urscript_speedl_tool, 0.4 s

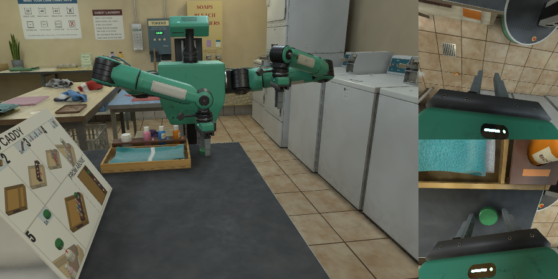R -27 430 1214, 0 100 1, -30 -1 95, 63. L 288 279 1335, 0 100 1, -9 -1 100, 26. Base. Camera 443, -1 30 95, 100 2 0

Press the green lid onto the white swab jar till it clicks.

speedl(in_tool([-0.001, -0.001, -0.001, -0.01, 0.01, 0.00]), a=5) # right
rq_move(181) # right
speedl(in_tool([0.000, 0.000, 0.000, 0.00, 0.00, 0.00]), a=5) # left
rq_move(194) # left
set_base([0.000, 0.000, 0.000])
